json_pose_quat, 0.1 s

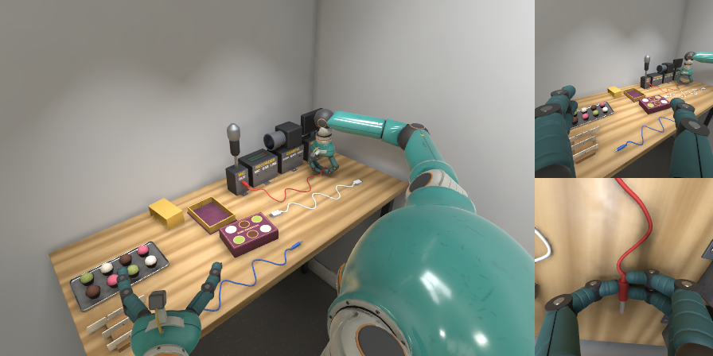R 517 -502 11, 1 -10 -99, 100 5 1, 7, tips 0 -14 129, 12 10 130, -12 11 130. L 358 301 257, 77 -63 -7, -64 -77 -8, 126, tips 0 75 145, 12 -74 147, -12 -74 147. Base. Camera 1 481 669, 54 -66 -53, -78 -62 -2
{"right": {"position": [0.517, -0.502, 0.011], "rotation": [0.041, 0.689, 0.723, -0.034], "gripper": 0.007, "thumb": [0.000, -0.014, 0.129], "index": [0.012, 0.010, 0.130], "middle": [-0.012, 0.011, 0.130]}, "left": {"position": [0.358, 0.301, 0.257], "rotation": [0.205, 0.678, -0.275, 0.650], "gripper": 0.126, "thumb": [0.000, 0.075, 0.145], "index": [0.012, -0.074, 0.147], "middle": [-0.012, -0.074, 0.147]}, "base": [0.000, 0.000, 0.000]}

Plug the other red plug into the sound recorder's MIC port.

{"right": {"position": [0.517, -0.502, 0.022], "rotation": [0.041, 0.689, 0.723, -0.033], "gripper": 0.000, "thumb": [0.000, -0.010, 0.127], "index": [0.012, 0.007, 0.129], "middle": [-0.012, 0.006, 0.128]}}
